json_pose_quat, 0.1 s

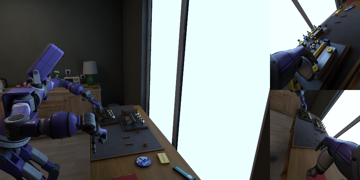R 471 -430 206, 0 0 -100, 54 84 0, 47, tips 15 4 124, 15 89 126, 7 43 74, -10 40 66. L 495 339 84, 2 -1 -100, -95 31 -2, 30, tips 15 -24 124, 24 -69 125, 7 -69 125, -10 -40 66. Base. Camera 453 -1262 748, 25 93 -27, 97 -26 0
{"right": {"position": [0.471, -0.430, 0.206], "rotation": [0.002, 0.282, 0.959, -0.001], "gripper": 0.047, "thumb": [0.015, 0.004, 0.124], "index": [0.015, 0.089, 0.126], "middle": [0.007, 0.043, 0.074], "ring": [-0.010, 0.040, 0.066]}, "left": {"position": [0.495, 0.339, 0.084], "rotation": [0.005, -0.587, 0.809, -0.010], "gripper": 0.030, "thumb": [0.015, -0.024, 0.124], "index": [0.024, -0.069, 0.125], "middle": [0.007, -0.069, 0.125], "ring": [-0.010, -0.040, 0.066]}, "base": [0.000, 0.000, 0.000]}

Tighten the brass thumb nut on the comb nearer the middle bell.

{"right": {"position": [0.471, -0.431, 0.205], "thumb": [0.015, 0.005, 0.124], "index": [0.015, 0.090, 0.126]}, "left": {"position": [0.496, 0.339, 0.084], "rotation": [0.004, -0.694, 0.720, -0.013], "thumb": [0.016, -0.024, 0.123]}}
